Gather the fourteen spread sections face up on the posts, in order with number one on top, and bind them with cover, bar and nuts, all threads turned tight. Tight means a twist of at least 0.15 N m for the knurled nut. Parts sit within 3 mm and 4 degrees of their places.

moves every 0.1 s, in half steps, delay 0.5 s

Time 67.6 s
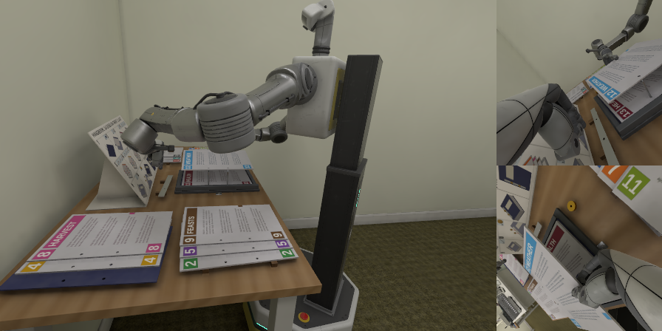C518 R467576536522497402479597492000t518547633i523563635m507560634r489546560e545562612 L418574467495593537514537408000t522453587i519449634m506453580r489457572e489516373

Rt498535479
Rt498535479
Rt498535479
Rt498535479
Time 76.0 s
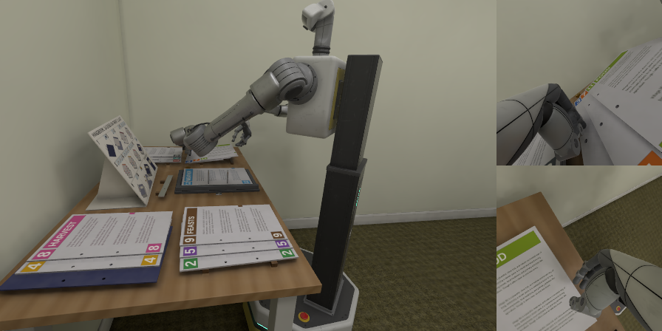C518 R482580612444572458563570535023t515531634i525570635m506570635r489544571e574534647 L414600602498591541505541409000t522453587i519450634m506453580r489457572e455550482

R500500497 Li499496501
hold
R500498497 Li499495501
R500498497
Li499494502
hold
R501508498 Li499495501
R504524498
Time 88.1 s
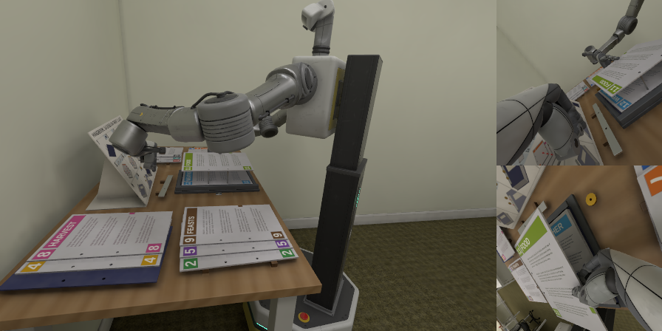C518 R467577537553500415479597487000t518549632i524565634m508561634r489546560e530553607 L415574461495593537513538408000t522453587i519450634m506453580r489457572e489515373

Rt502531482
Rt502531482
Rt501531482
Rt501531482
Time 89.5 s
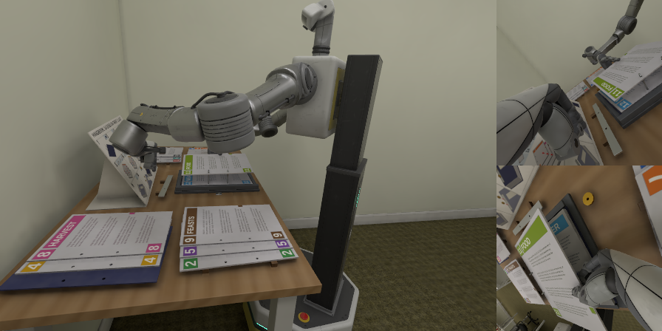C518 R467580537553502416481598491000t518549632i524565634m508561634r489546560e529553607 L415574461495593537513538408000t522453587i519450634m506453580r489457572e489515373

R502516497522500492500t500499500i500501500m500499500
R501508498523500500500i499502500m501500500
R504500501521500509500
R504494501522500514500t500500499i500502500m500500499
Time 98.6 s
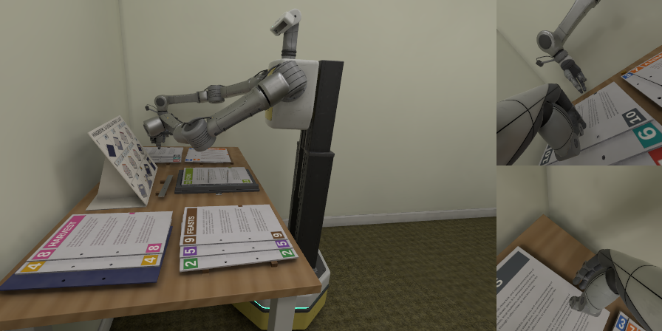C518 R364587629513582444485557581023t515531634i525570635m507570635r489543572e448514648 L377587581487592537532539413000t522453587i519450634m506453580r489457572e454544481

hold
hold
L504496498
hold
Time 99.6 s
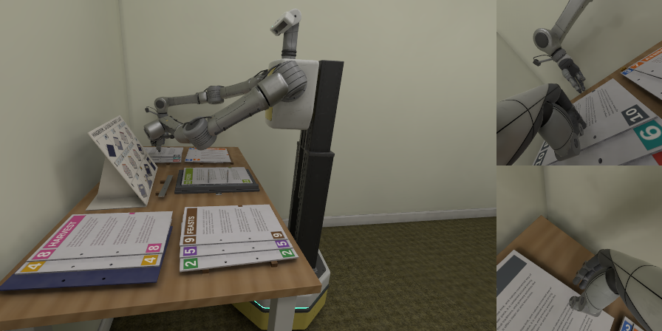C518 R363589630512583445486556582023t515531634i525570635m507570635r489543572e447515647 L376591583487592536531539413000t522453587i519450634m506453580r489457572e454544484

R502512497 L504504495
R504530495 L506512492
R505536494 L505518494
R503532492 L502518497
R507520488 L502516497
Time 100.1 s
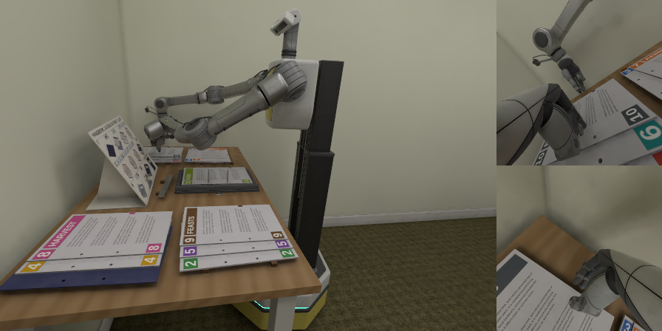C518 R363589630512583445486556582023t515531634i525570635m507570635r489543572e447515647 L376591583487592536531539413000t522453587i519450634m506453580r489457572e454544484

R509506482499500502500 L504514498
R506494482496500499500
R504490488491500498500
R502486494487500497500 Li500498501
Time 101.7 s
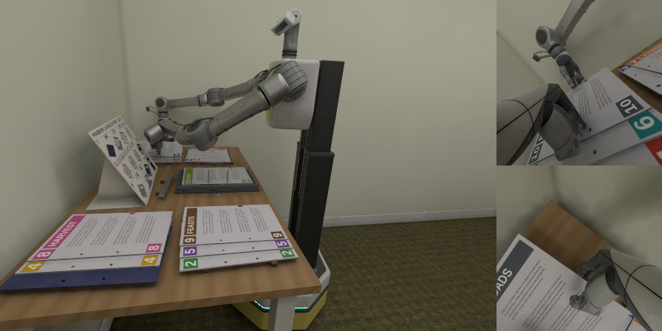C518 R365586621513567427488574566022t516534634i526573636m507572636r489543572e448518646 L376594582487592537531539414000t522453587i519450634m506453580r489457572e455545485

R506466482502498501500t501503500m500500499 L536454411500494500500
R506468482t501503500e495496494 L539468404501492498500i500501500
R506468482500500500500t501503500 L541476402501492498500
R508470481t500503500 L542480401501492498500
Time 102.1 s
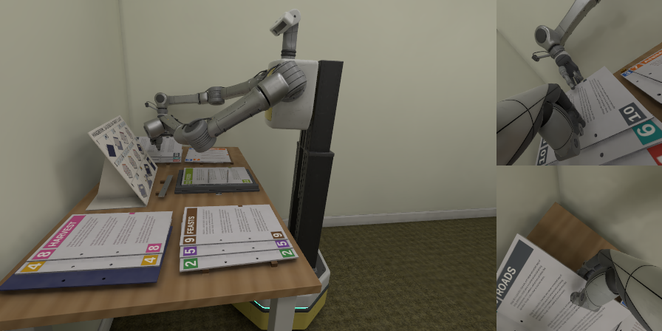C518 R365579618513567427489574566017t517539634i526572636m507572636r489543572e449516649 L378586578486592536532539414000t522453587i518446635m506453580r489457572e455545479

R507468478t500503499i499496499m500498500r500500499 L543484399500494497500
R507470475t501515493i498490497m500492497r500501497 L543486399498494499500
R507472475t503528485i498483494m499485494r500500497 L545490400498492499500
R507472475502500501500t504532480i497481493m499483492r500500497 L545492400501492498500
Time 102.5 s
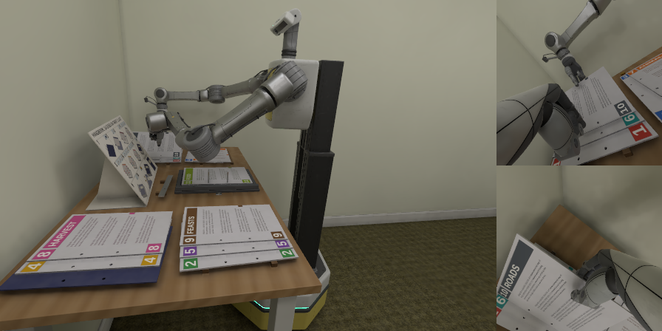C518 R366572614514568427488574566013t517543634i526572636m507573635r489543572e449514650 L385577559484592535537539416000t522453587i518448635m506453580r489457572e461548459

R507470475t503529482r500500497 L547494400501492498500
R508470476t503528482i497482493r500500497 L549496401500492497500
R509468479498498499500t503528483i498481493r500500497 L549496401498492499500
R511458489t503528483i499480493r500501497 L549498401498492499500
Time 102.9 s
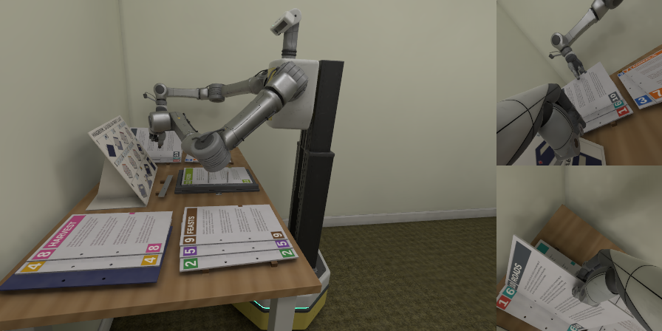C518 R367566610513567427488574566000t519552631i525568634m507568634r489544570e449512651 L394573537482592534542538418000t522453587i519448635m506453580r489457572e472550439

R519448495496494499500t503528482m500487494r500501497 L551500403498492499500
R540442504490488500500t503529482i498480492r500501497 L552500404501492498500
R561444510484484498500t503529482 L552502404501490498500
R583458511479480494500t503529482r500501498 L555502406498490499500
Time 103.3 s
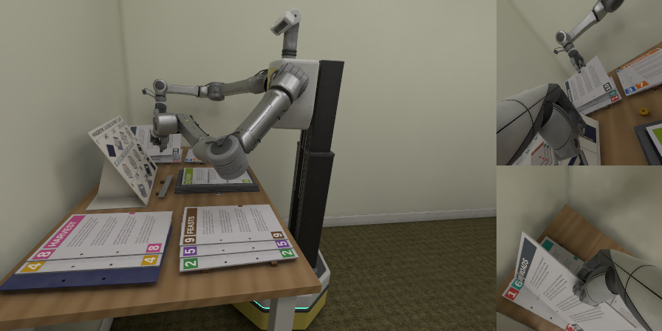C518 R368561605513568428488573567000t519553631i524568634m506566633r489543566e449510651 L403572516480592533548538421000t522453587i519448635m506453580r489457572e486548422

R595478505473480492500t503529482 L557504407498492499500
R602494496471482492500t503529482r500502499 L554506408500492500500
R602506486470484489500t503529482 L553506412500492500500
R599514473471486488500t503529482e552554531 L545504426498492499500
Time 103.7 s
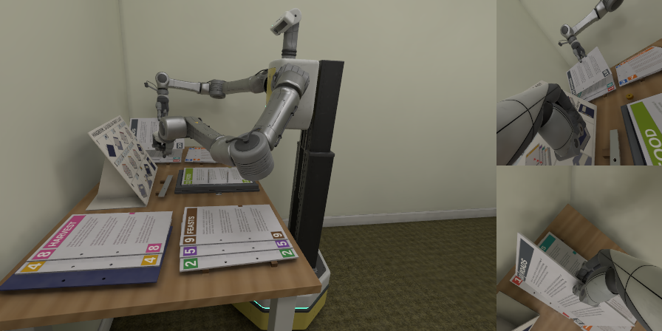C518 R373551603517566427485575564000t519552631i526567635m507566633r489545562e450507655 L412572497478592531552538424000t522453587i519448635m506453580r489457572e504542406

R597520464470490489500t503529482 L533504445500494497500
R593526456472494491500t503529482 L519504472
R591530452473498489500t503529482 L507500491
R587532446476500489500t503529482
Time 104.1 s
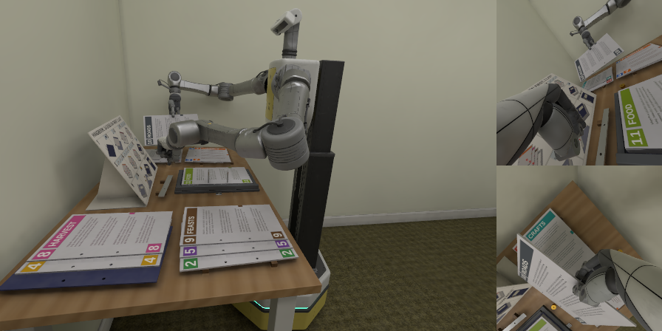C518 R395545603530550419480587546000t519552631i526567634m507566633r489546560e462510667 L425573475475592529558538428000t522453587i519448635m506453580r489457572e522529395

R584534441475502490500t503529482
R582534437476506492500t503529482
R579536435476508492500t503529482 L502498501
R577538433478508493500t503529482
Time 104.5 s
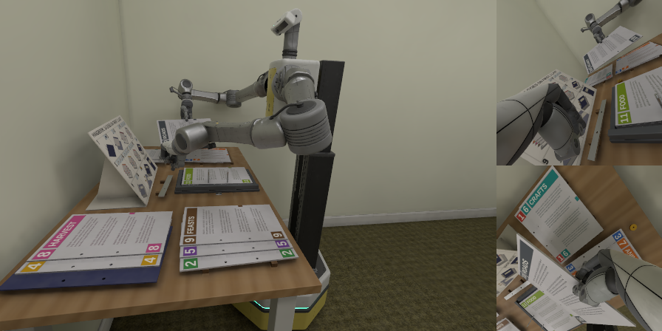C518 R416549594538532413484595527000t519552631i526567634m507566633r489547560e474521674 L431574465475593529561538430000t522453587i519448635m506453580r489457572e532518390

R574538431478510493500t503530482
R574540428479512494500t503530482
R571542429481514495500t503530482
R570548430481514495500t503530481
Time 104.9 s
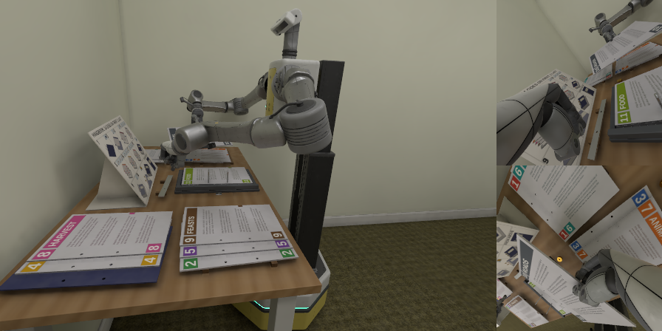C518 R434556581536514408491599512000t519552631i526567634m507566633r489547560e486533676 L431574465476593528561537430000t522453587i519448635m506453580r489457572e532518389

R563550435482514496500t503530481m498487495
R549550450487512497500t503530481
R532544469491510498500t503530481
R517526485t503530481
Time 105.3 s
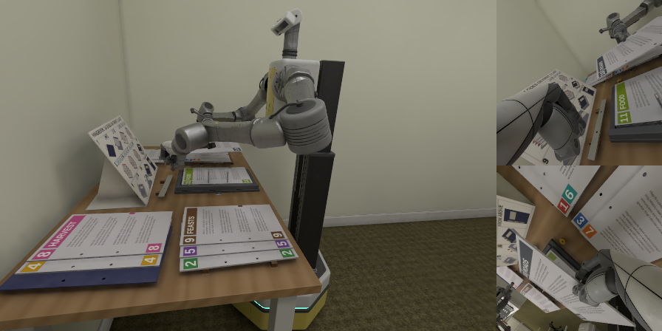C518 R449564565530499405495600498000t519552631i526567634m507566633r489547560e497546674 L431574465476593528561537430000t522453587i519448635m506453580r489457572e532518389

R505508496t503531481m500488494
R503500500t503531481
Rt503531481
Rt503531481
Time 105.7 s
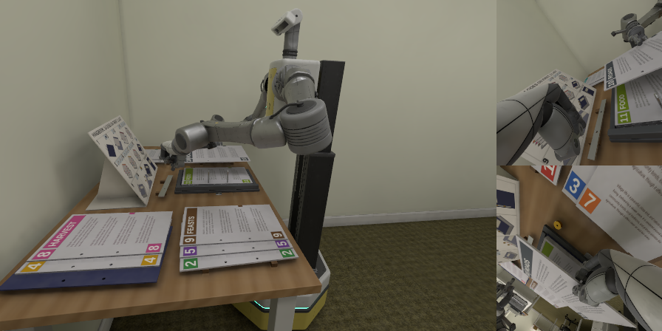C518 R460574553521488403497599487000t519552631i525567634m506566633r489547560e510559668 L431574465476593528561537430000t522453587i519448635m506453580r489457572e532518389

Rt503531481
Rt503531481
Rt503531481
Rt503531481
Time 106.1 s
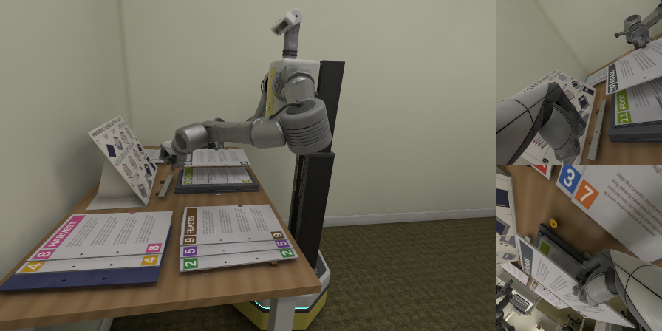C518 R461577552519487403497599487000t519552631i525567634m506566633r489547560e513561667 L431574465476593528561537430000t522453587i519448635m506453580r489457572e532518389

Rt503531481
Rt503531481m500488495
Rt503531481
R500500503t503531481
R501500506t503531481
Rt503531481
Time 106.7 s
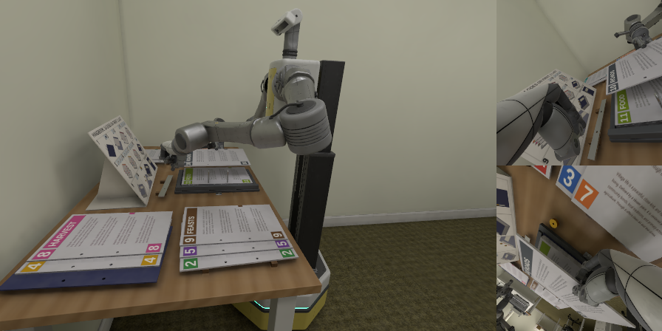C518 R461577552519488403497599487000t519552631i525567634m506566633r489547560e513561667 L431574465476593528561537430000t522453587i519448635m506453580r489457572e532518389

Rt503531481
Rt503531481
Rt503531481
R502496494t503531481
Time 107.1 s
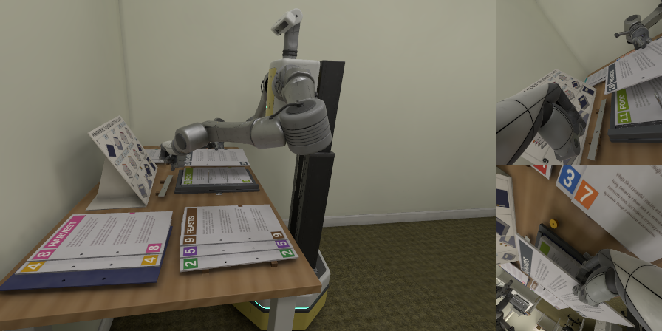C518 R461577552519488403497599487000t519552631i526567634m507566633r489547560e513561667 L431574465476593528561537430000t522453587i519448635m506453580r489457572e532518389

R506490477499500502500t503531481
R511486460502498501500t503531481
R513484454503498502500t503531481
R512484456503498502500t503531481
R510490462t503531481
R508498471t503531481
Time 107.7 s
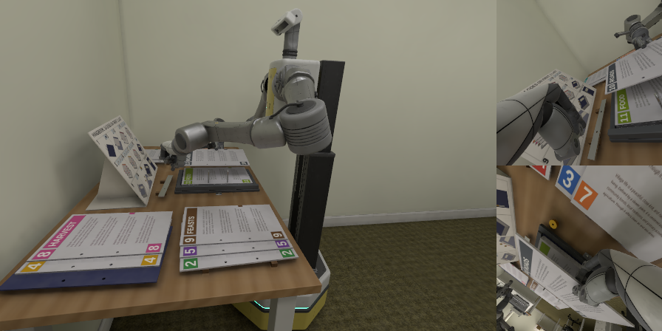C518 R461577552519488403497599487000t519552631i526567634m507566633r489547560e513561667 L431574465476593528561537430000t522453587i519448635m506453580r489457572e532518389

R508504476500500500500t503531481
R506510482t503531481
R503516492t503531481e505512487
R503516500t503531481e510510490
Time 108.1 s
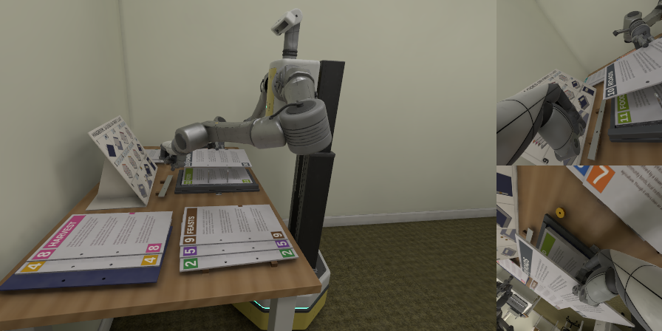C518 R463574542520490403496599489000t519552631i526567634m507566633r489547560e507563663 L431574465476593528561537430000t522453587i519448635m506453580r489457572e532518389

R503508502t503531481
Rt503531481
Rt503531481
Rt503531481
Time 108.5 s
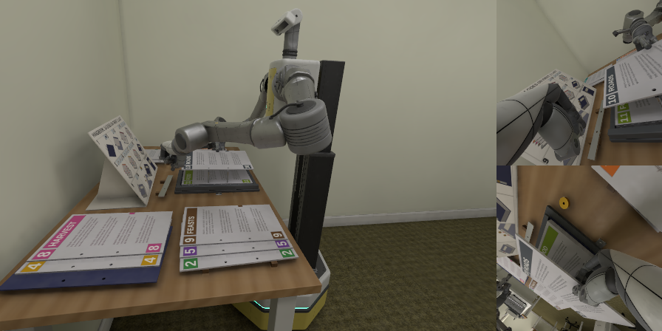C518 R464575536521491403496599490000t519552631i526567634m507566633r489547560e504565659 L431574465476593528561537430000t522453587i519448635m506453580r489457572e532518389

Rt503531481
Rt503531481
Rt503531481
Rt503531481
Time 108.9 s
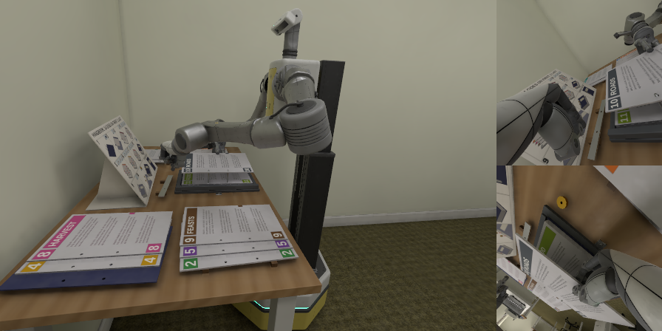C518 R465578536521491403496599490000t519552631i526567634m507566633r489547560e506567658 L431574465476593528561537430000t522453587i519448635m506453580r489457572e532518389

Rt503531481
Rt503531481
R502502501503500500500t503531481
R500510503510500500500t503531481
R499518502516500499500t503531481
R497522500521502499500t503530481
R500524500523502500500t503530481
R500524500523500500500t503530481
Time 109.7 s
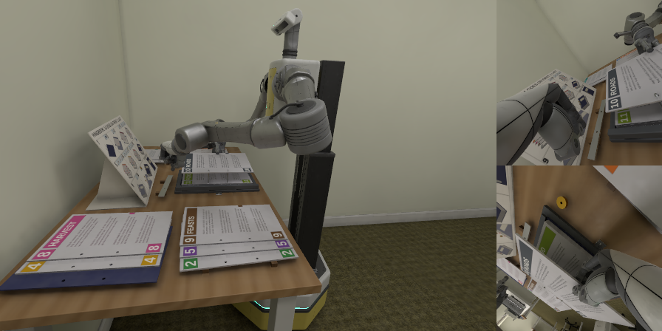C518 R465578536521491403496599490000t519552631i526567634m507566633r489547560e506567658 L431574465476593528561537430000t522453587i519448635m506453580r489457572e532518389

R500520500526500500500t501519490i498488496m499493497
R499508502526500502500t500503499i500498500m500498500
R500500503525500504500t500499500i500501500m500501500
R500500503525498504500
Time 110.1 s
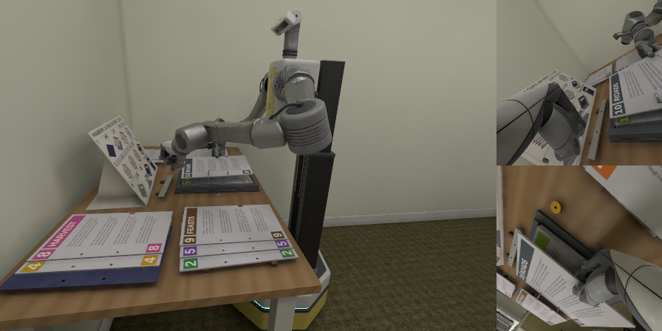C518 R464583536520504402496600504000t519552631i526567634m507566633r489547560e501565658 L431574465476593528561537430000t522453587i519448635m506453580r489457572e532518389

R500498503526498505500t500500499i500501499m500501499
R500496503526500505500t500500499i500501500
R503496502525500504500t499497500i500504500m500504500
R500498503525500504500t498488502i500506501m500506501r500498504
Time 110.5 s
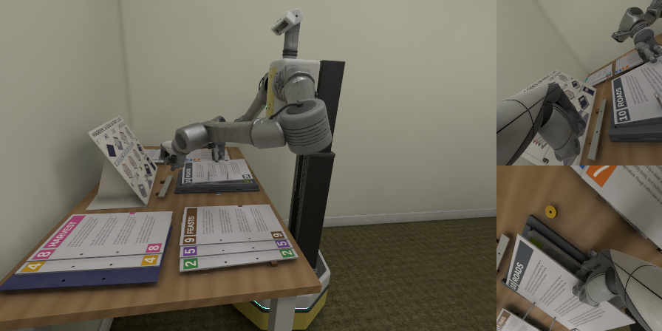C518 R464587536519522404496597522000t519551632i526568635m507567634r489547560e492562656 L431574464476593528561537430000t522453587i519448635m506453580r489457572e532518389

R500500503526498505500t497485503m500507501r500499505
R502502501526498505500t498487502i500503500m500505500r500499506
R503502502525500504500t499492501i500502500m500503500r500499506
R502502504522500504500
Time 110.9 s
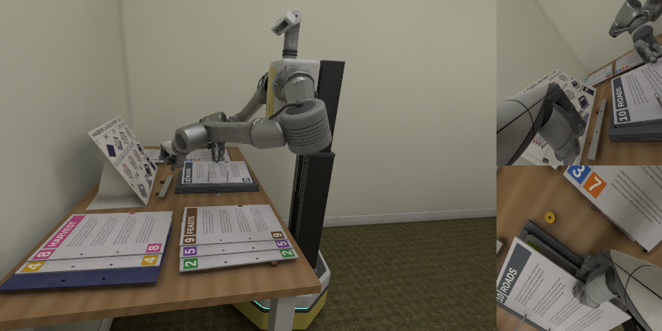C518 R464588536518541411492591540003t519550631i526569634m507569634r489547560e482559652 L431574465476593528561537430000t522453587i519448635m506453580r489457572e532518389

R501502506520500503500m500502501r500498504
R498502509518500504500t500499500m500502501r500499502e480496474
R500500510515498504500
R500498513513500503500i500502501
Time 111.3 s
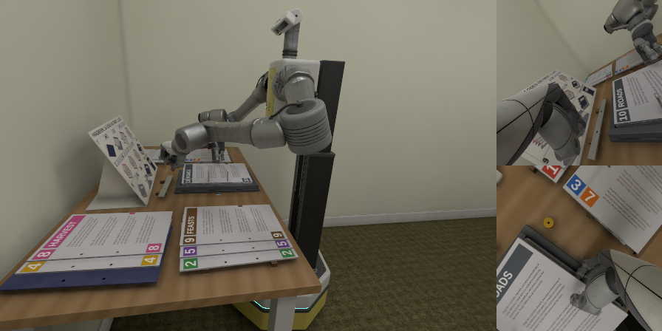C518 R463589537517558420489582557025t516534634i526576635m507576635r489545566e473556645 L431574464476593528561537430000t522453587i519448635m506453580r489457572e532518389

R499490514512500501500m500498500
R499468514510500503500i500499500m500496500e461462492
R496446515509500502500i500497500m500496500e444436497
R487432513503498500500m500496500e442418506
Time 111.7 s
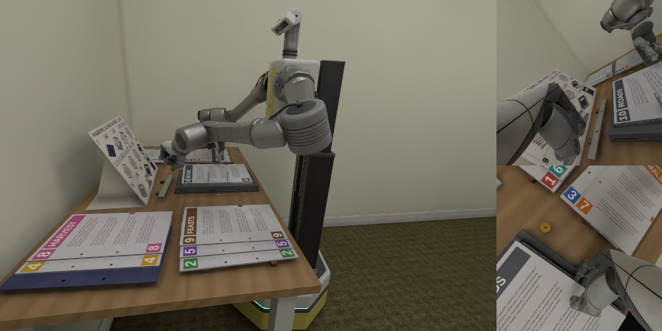C518 R463590538515568428487574567028t516532634i526575635m507577635r489543571e467555639 L431574464476593528561537430000t522453587i519448635m506453580r489457572e532518389

R476432512496498499500i500497500m500497500e451412520
R465450513490500497500i500497500m500497500e475430536
R466470511488500496500i500497500e497462536
R481486508i500497500
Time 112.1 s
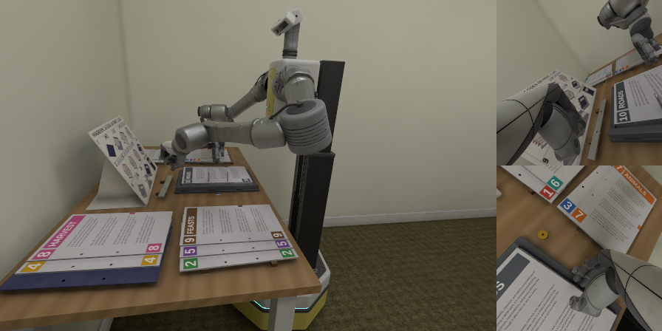C518 R462586542514575435486566573028t515532634i526577636m507575635r489543571e462550637 L431574465476593528561537430000t522453587i519448635m506453580r489457572e532518389

hold
hold
hold
hold
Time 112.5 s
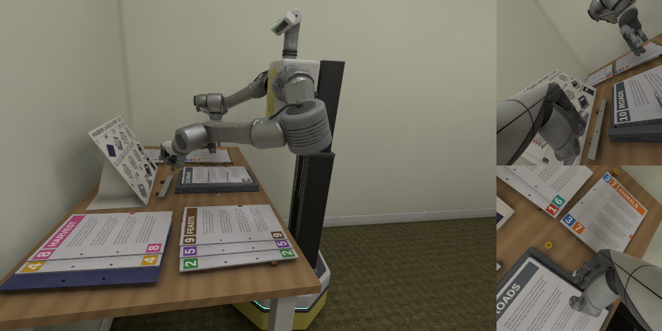C518 R456574544514572433486569571024t515532634i526573636m507571635r489543571e452534641 L431574464476593528561537430000t522453587i519448635m506453580r489457572e532518389

hold
hold
hold
B496502506
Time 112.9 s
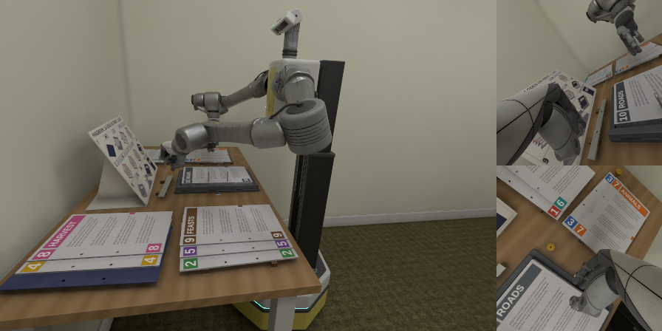C518 R455573544515571431487570570023t515532634i526570636m507570635r489543571e453532643 L431574464476593528561537430000t522453587i519448635m506453580r489457572e532518389

B487507516
R506498499499500502500 B477513529
B467519541
B458523551
R504496498 B451527559
B447529566
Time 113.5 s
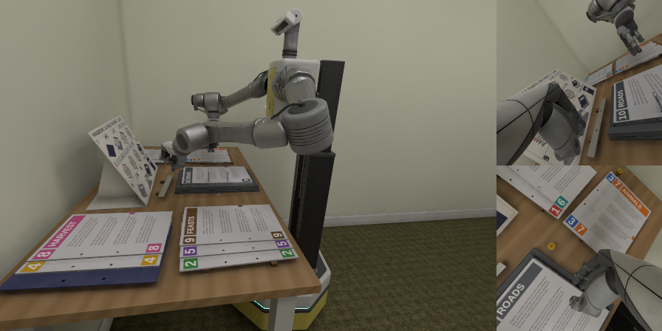C518 R455573544516571431486570570023t515532634i526570636m507570635r489543571e453532642 L432574464476593528561537430000t522453587i519448635m506453580r489457572e533518389

B444529569
B443529569
B444529568
B449527563
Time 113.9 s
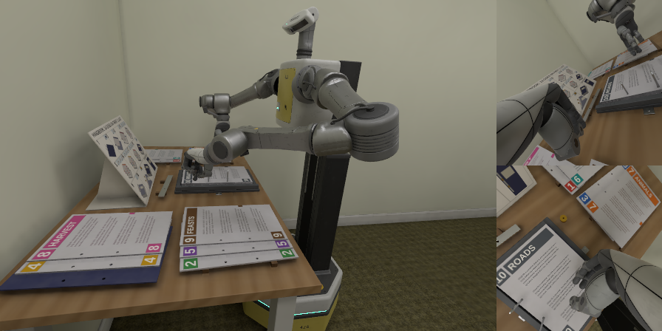C518 R473573522525571434476571567023t515532634i526570636m507570635r489543571e456532624 L462574440472593524570537440000t522453587i519448635m506453580r489457572e566517381

B456524556
B463521546
B472516534
B482510522
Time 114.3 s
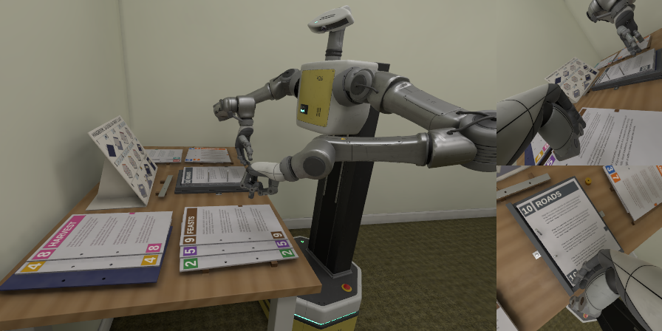C518 R505573495538571441463571560023t515532634i526570636m507570635r489543571e467532592 L511574412467593518581537456000t522453587i519448635m506453580r489457572e624518377

B493504510
hold
hold
hold
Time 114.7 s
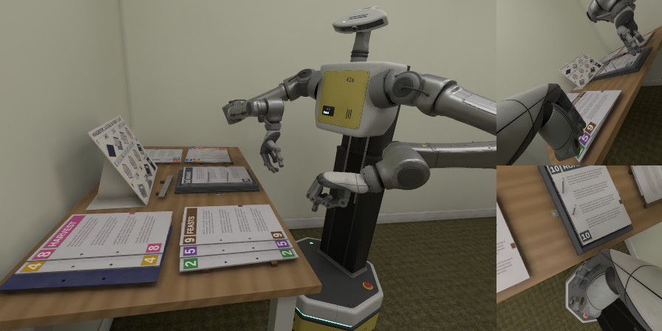C518 R530573481546571447455571554023t515532634i526570636m507570635r489543571e480532568 L548574400465593513587538468000t522453587i519448635m506453580r489457572e671518382

hold
hold
hold
hold
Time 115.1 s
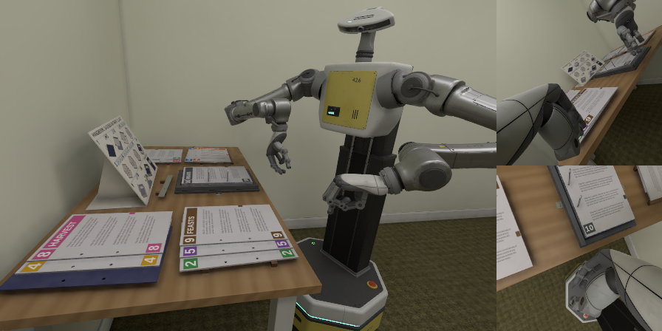C518 R536573478548571448453571553023t515532634i526570636m507570635r489543571e484532562 L557574397465593512588537471000t522453587i519448635m506453580r489457572e682518385

R480500490502506501500 L473494502500498500500
R458500475505514504500 L448492502500496500500
R438502462506520505500 L423492501500494500500
R427504453508524506500 L406492503499494502500
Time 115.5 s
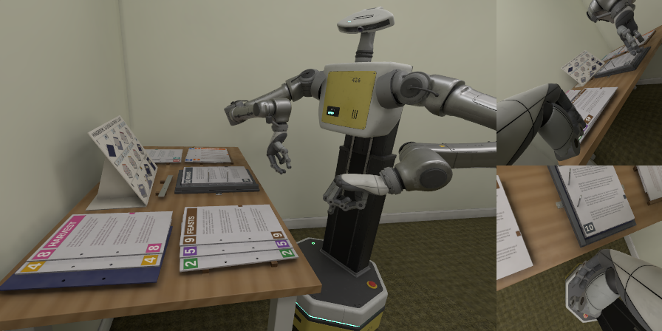C518 R537573478548571448453571552023t515532634i526570636m507570635r489543571e484532562 L558574397464593512588538471000t522453587i519448635m506453580r489457572e683518385

R423504450508526506500 L399494503497492500500
R423504450508528506500 L399496503497492500500
R423506450506528505500 L401502504499492502500
R424510448506528505500 L401510507499492502500
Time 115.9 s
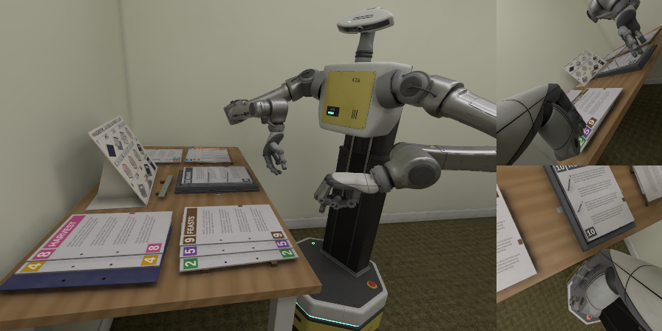C518 R530573474544573447455569557023t515532634i526570636m507570635r489543571e483531560 L550573397465593512589537473000t522453587i519448635m506453580r489457572e678523384

R423514450506528505500 L402518505499492502500
R425520449506526505500 L405530505499492502500
R432534454506524505500 L416546503499492502500
R442544460505522504500e518514454 L434558504497494500500
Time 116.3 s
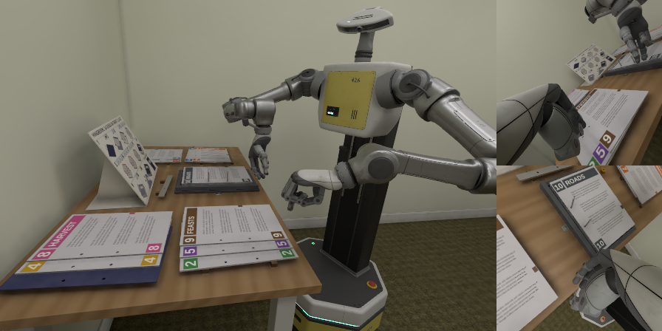C518 R513575462530578445465563570023t515532634i526570636m507570635r489543571e483527553 L528573397464593509590537477000t522453587i519448635m506453580r489457572e658538384

R463548476503516502500 L458558505
R481544488500508503500 L479550504499496502500
R494526498 L493528502
R499508502499502502500
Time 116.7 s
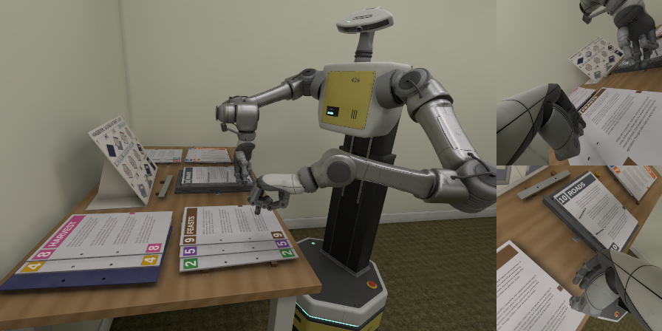C518 R495579451518581445479558579023t515532634i526570636m507570635r489543571e483525543 L506579398464593508591537482000t522453587i519448635m506453580r489457572e637548388

L502500501499500502500
hold
hold
hold
